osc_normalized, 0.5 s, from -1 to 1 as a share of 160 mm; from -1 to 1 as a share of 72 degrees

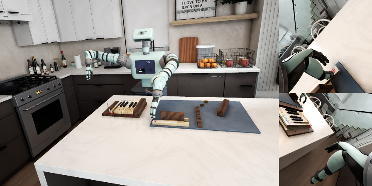R 408 -392 1121, 0 0 -100, 97 25 0, 81, tips 13 -10 103, 20 89 104, 5 90 105. L 738 222 972, -1 0 -100, -100 -4 1, 27, tips 12 -19 105, 20 -59 105, 6 -60 105. Base. Camera 1664 452 1450, -90 -30 -33, -29 95 -8

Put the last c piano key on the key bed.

[0.000, 0.000, 0.000, 0.000, 0.000, 0.000, -1.00, 0.000, 0.000, 0.000, 0.000, 0.000, 0.000, 0.000, 0.000, 0.000, 0.000, 0.000, -0.007, 0.000, 0.000, 0.000, 0.32, 0.000, 0.000, 0.000, 0.000, 0.000, 0.000, 0.000, 0.000, 0.000, 0.000, 0.000, 0.000]
